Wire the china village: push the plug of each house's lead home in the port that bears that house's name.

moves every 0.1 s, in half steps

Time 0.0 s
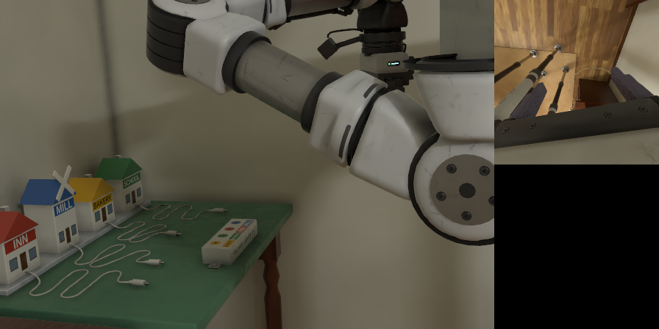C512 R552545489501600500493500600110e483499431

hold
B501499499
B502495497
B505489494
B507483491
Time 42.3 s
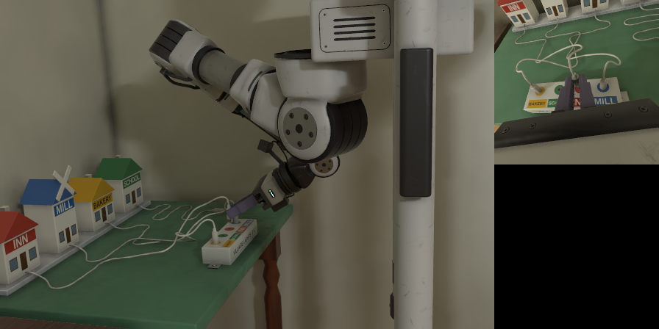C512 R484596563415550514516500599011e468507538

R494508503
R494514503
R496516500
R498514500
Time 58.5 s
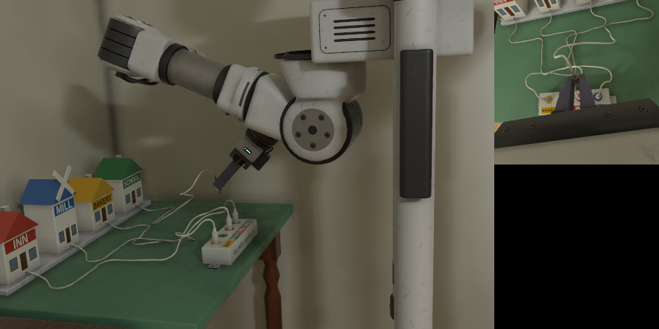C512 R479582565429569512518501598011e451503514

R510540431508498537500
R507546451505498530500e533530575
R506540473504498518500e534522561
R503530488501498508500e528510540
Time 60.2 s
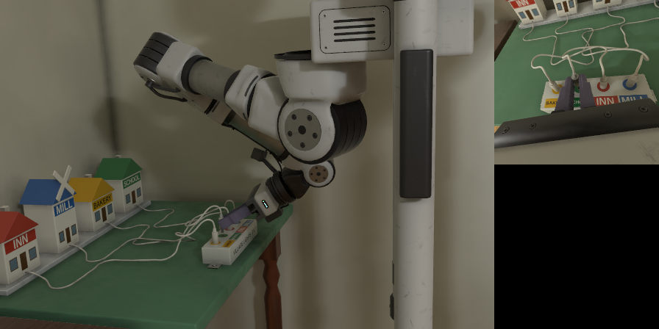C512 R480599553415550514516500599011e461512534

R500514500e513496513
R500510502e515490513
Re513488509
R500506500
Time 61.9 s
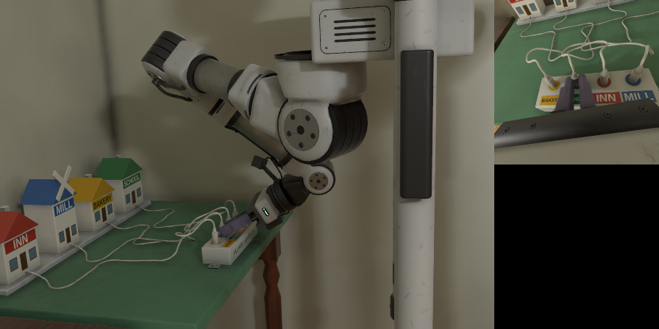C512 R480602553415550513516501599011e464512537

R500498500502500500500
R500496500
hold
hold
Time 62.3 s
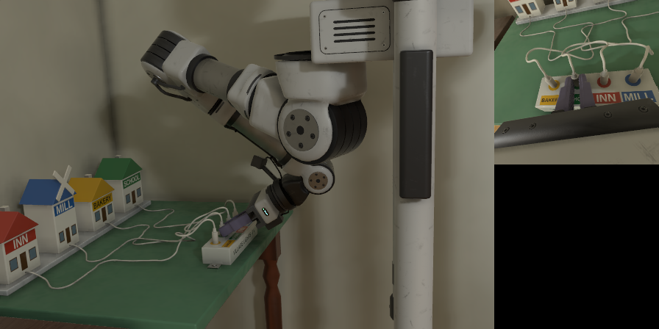C512 R480602553415551514516500599011e464512536

R500500500500500500500
hold
hold
hold
R500500500500500500515
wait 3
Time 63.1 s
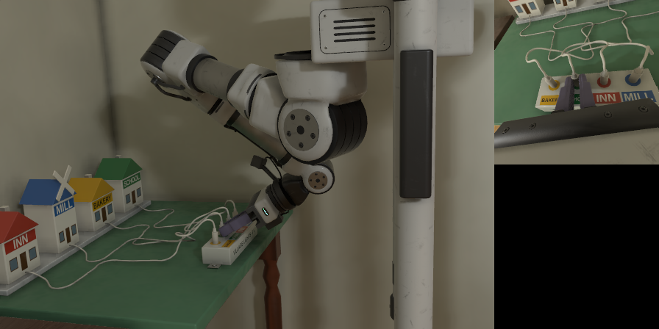C512 R480602553415551514516500599011e464511536

hold
hold
R504496500
R514488499500500502500
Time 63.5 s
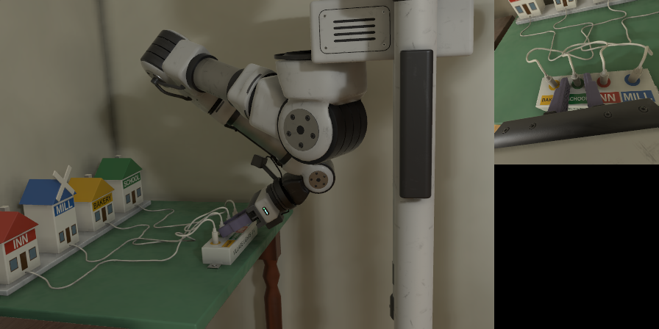C512 R481602553415551514516500599026e464511536

R526472496500500498500
R534452495496500484500
R532434495493498471500
R524424496490496461500e452434396
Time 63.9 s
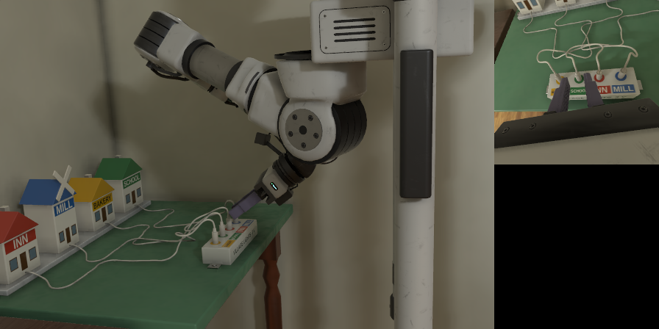C512 R488590552423563511515501599026e462503530

R514422497490496459500e434466378
R506430497494500462500e440482381
R502444500499502470500e459488403
R500460500500502482500e474500436
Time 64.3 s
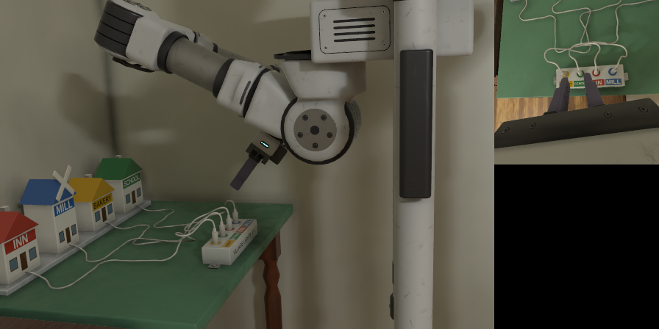C512 R489576552441580508515501599026e451497507

R498476500501502490500e480512462
R498490500e490510483
hold
hold
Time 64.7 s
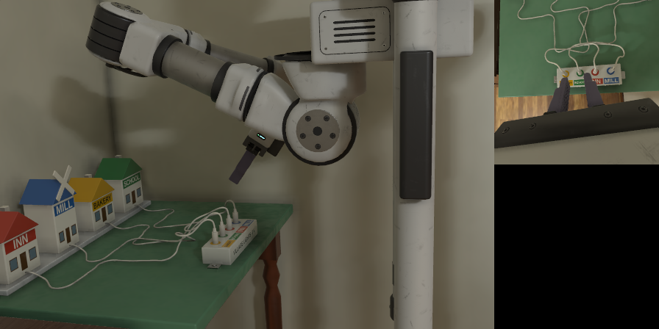C512 R489574552444582509516500599026e448498502

R500500500
hold
hold
hold
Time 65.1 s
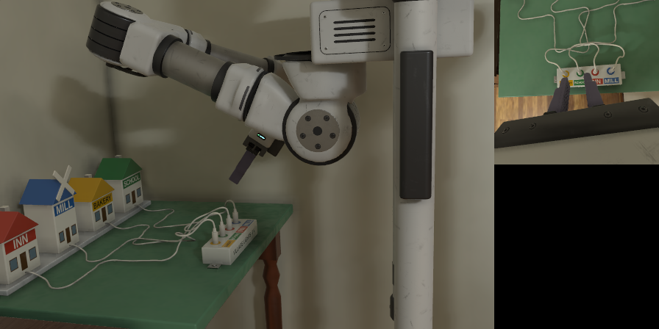C512 R489574552443582509516500599026e448498502

hold
hold
hold
hold
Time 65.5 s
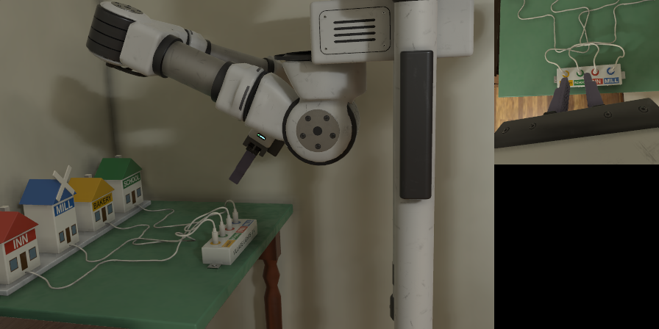C512 R489574552443582509516500599026e448498502

done
